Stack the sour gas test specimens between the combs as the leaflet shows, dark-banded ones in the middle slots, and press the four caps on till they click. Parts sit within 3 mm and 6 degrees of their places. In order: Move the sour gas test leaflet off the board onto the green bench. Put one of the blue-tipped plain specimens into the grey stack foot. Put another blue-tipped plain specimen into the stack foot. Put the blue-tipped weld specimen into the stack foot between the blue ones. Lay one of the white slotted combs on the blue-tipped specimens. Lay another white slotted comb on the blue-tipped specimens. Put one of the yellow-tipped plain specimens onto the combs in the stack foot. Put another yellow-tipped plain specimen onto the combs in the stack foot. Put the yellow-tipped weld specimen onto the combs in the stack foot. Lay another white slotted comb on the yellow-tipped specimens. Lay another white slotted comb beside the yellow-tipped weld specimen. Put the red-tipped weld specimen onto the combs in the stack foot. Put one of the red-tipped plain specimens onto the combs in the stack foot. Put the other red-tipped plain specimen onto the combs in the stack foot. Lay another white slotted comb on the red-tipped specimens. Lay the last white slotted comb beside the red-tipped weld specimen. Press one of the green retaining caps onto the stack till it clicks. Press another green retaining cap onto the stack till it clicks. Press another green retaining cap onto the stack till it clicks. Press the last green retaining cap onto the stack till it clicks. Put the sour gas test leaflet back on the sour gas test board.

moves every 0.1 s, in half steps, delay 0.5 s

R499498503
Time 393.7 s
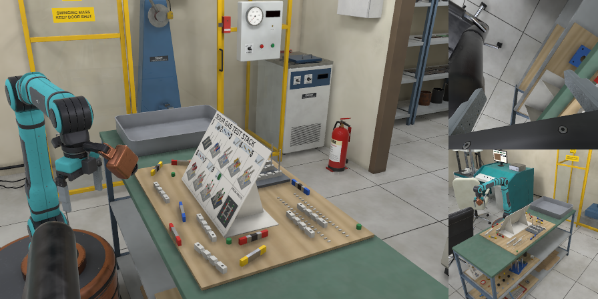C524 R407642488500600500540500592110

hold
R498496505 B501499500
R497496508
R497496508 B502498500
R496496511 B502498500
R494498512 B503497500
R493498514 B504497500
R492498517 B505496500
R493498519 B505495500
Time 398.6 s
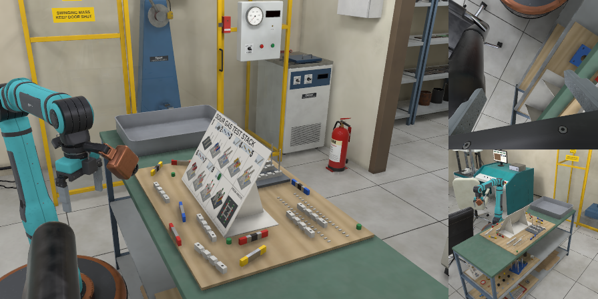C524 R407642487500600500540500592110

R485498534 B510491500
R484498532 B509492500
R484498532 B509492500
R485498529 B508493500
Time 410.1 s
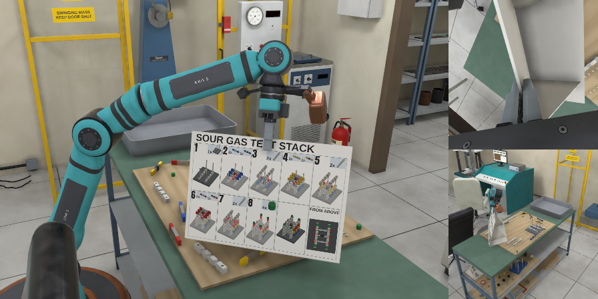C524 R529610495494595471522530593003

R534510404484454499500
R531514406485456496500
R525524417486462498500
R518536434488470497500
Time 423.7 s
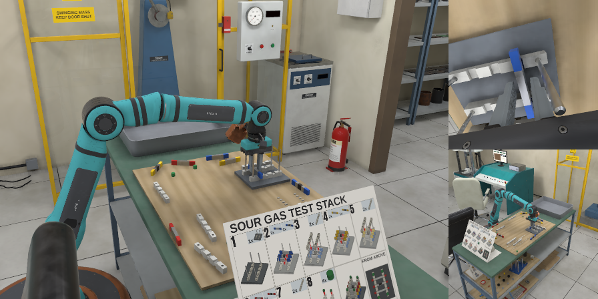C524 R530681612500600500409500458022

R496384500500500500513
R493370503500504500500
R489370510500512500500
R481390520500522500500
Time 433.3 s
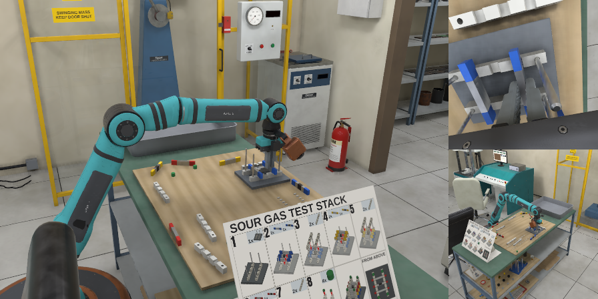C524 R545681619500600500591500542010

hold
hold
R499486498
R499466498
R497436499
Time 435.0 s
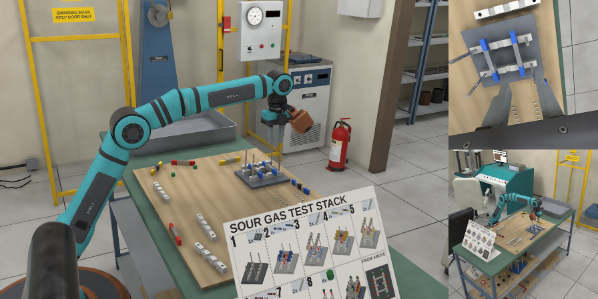C524 R550652614500600500591500542035

R548602446499498498500
R533598462
R520586477
R509558487
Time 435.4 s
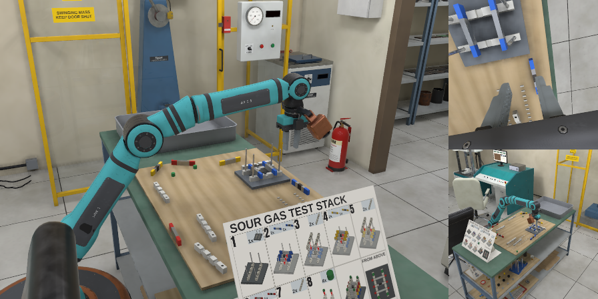C524 R563655601500600500590500544035

R502532495
R499512498500500500500
hold
R497498499
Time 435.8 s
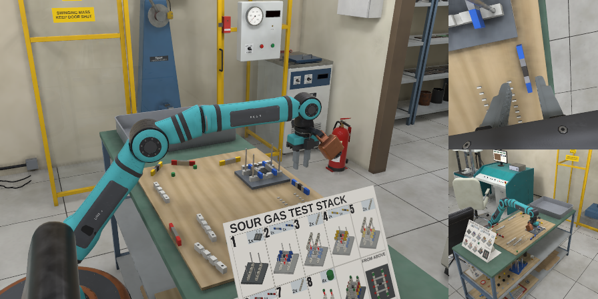C524 R571670593500600500589500545035

hold
hold
hold
R496512500
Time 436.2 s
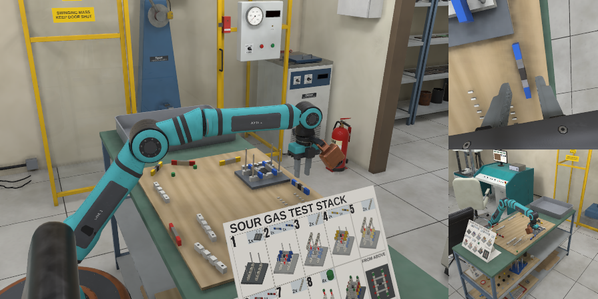C524 R572676592500600500589500545035

R496526500
R496544500
R496550500
R497548499
R497540499
R497524499
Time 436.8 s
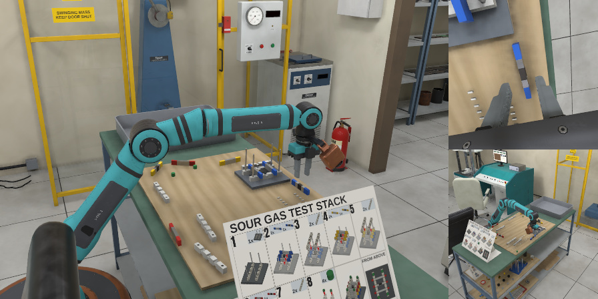C524 R572676592500600500589500545035

hold
hold
hold
R497498499500500500466
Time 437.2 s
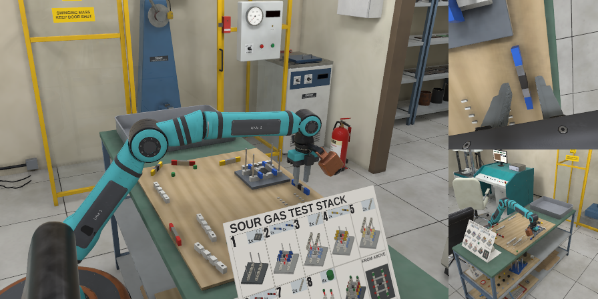C524 R571684592500600500589500545035

hold
hold
R497496499
R497492499
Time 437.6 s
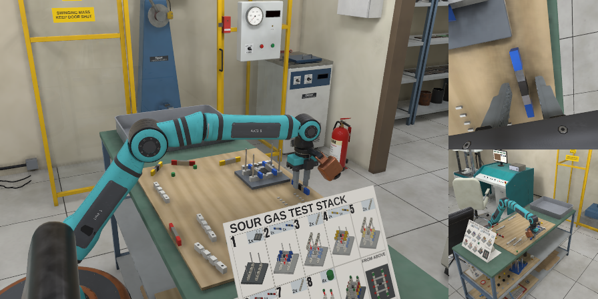C524 R571687592500600500589500545035

R497474499
R496448500
R491412504
R482382509
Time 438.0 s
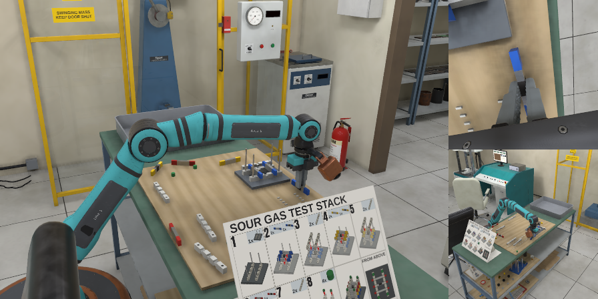C524 R571688592499600500589500545010

R471370518
R459368526
R447380534500502500500
R438396538
R425418547
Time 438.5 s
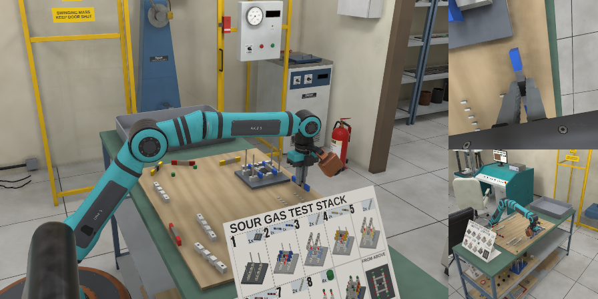C524 R571682593500600500589500545010

R414444556500502500500
R406482562500502500500
R407516560500504500500
R415550554
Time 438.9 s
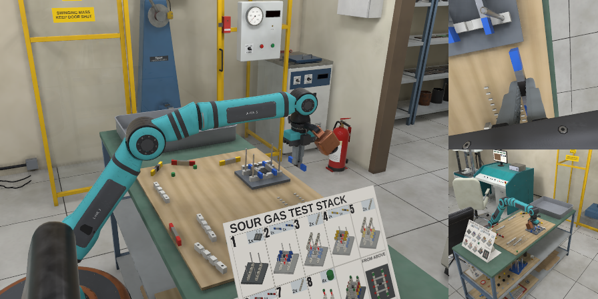C524 R566663596500600500589500545010

R427572546
R437592541
R447602532
R462596522500502500500
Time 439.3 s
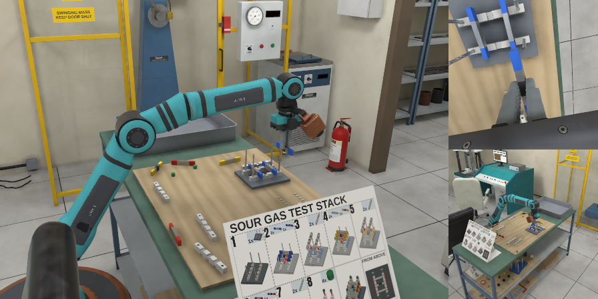C524 R554653604500600500590500544010

R475576512
R488548503
hold
hold
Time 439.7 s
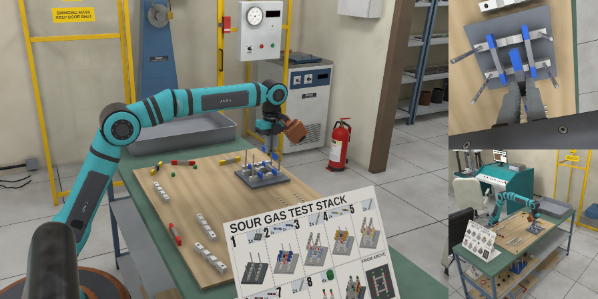C524 R542663612500600500590500543010

hold
hold
hold
R498498501502500499500
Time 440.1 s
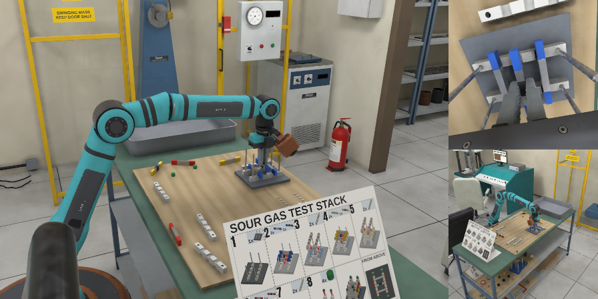C524 R538677615500600500591501542010

R498502501
R497506499
R497508499
R497510499
R497510499
hold
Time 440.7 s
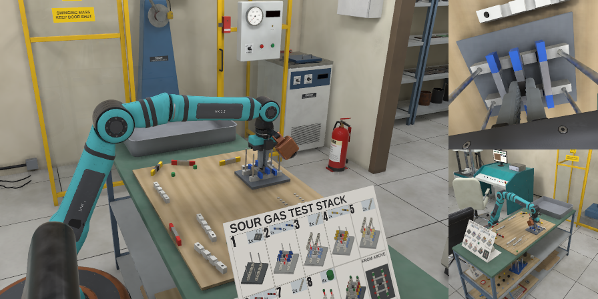C524 R538678615500600500591500542010

R497502499
hold
hold
R497500499500500500512
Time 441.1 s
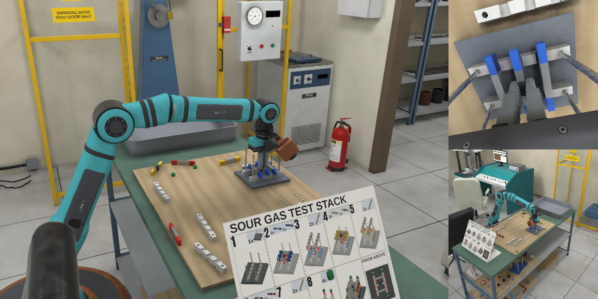C524 R538680615500600500591500542010

hold
hold
hold
R497484499
R497462499
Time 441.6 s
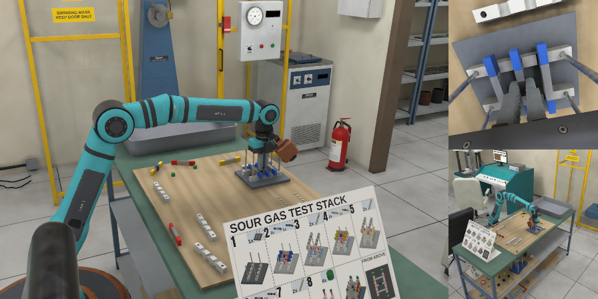C524 R538681615500600500591500542010

R497432499
R496400497
R494382487499500498517
R486380471500498500500
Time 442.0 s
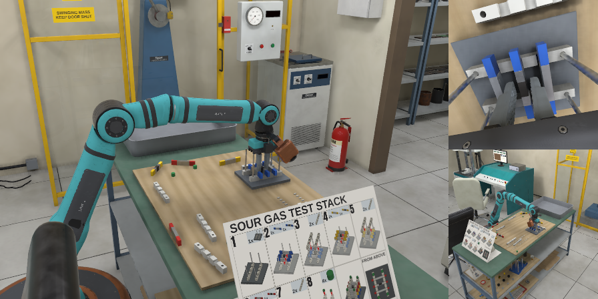C524 R538681615500600500591500542022

R476396445
R466422419500496500500
R457450394500494500500
R452474379500494500500
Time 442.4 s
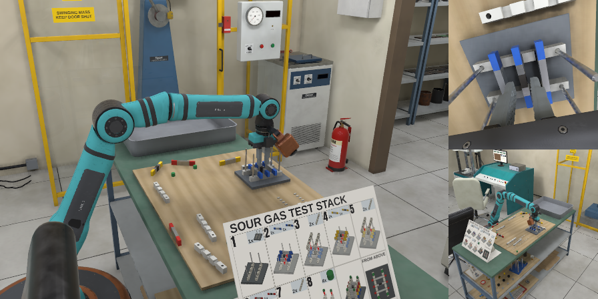C524 R538673615500600500591500542022

R448488367500494500500
R447498364500494500500
R446502362500494500500
R444506363500494500500
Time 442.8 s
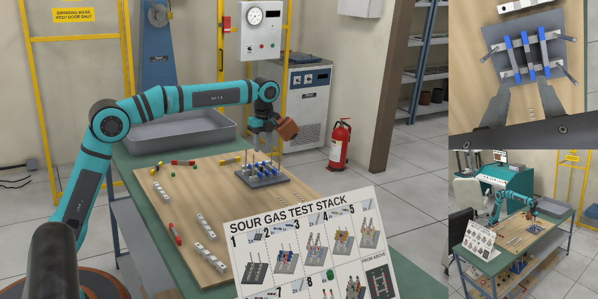C524 R535657609500600500590500543039

R444510363497494499500
R444516363497494499500
R447520364497492499500
R447522364
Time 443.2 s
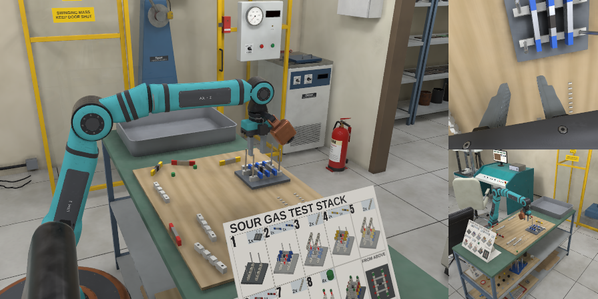C524 R528654589500600501589500546039

R447522364500492500500
R445522365500494500500
R445522365500494500500
R445524365498494501500
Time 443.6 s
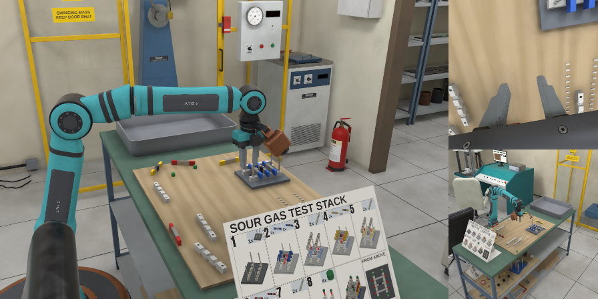C524 R520656568500600501587500549039

R447524364497494499500
R447524364497492499500
R447524364
R445522365498494501500
